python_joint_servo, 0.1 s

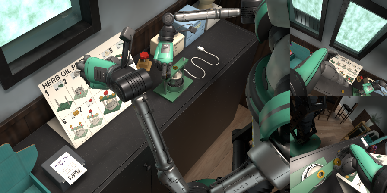R joints 12 59 -22 89 97 -79 -88, 374 -327 146, 0 0 -100, -4 100 0, 22, tips 15 29 124, 24 66 125, 6 67 124, -11 43 56, -22 41 51. L joints 47 29 -15 114 62 -82 69, 494 66 545, 1 -84 -55, -100 -5 6, 96, tips 15 12 123, 21 -106 124, 4 -106 125, -13 -107 122, -28 -104 102. Torso joints 443. Base. Camera 275 698 1150, 12 -65 -75, -98 -19 0
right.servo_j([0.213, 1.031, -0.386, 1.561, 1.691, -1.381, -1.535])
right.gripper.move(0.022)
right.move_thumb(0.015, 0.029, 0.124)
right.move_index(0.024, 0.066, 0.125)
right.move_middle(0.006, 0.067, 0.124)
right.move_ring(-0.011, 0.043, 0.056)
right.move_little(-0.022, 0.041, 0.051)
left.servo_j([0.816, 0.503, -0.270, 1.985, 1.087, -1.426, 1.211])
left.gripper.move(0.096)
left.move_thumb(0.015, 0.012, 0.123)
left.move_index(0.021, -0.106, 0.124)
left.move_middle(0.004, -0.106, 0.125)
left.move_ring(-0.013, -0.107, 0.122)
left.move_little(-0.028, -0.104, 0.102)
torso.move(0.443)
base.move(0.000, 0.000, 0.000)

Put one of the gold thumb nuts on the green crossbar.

right.servo_j([-0.078, 1.180, -0.250, 1.750, 1.695, -0.958, -1.095])
right.gripper.move(0.007)
right.move_thumb(0.016, 0.042, 0.120)
right.move_index(0.023, 0.059, 0.124)
right.move_middle(0.006, 0.060, 0.123)
right.move_little(-0.021, 0.041, 0.052)
left.servo_j([0.817, 0.502, -0.274, 1.983, 1.084, -1.424, 1.211])
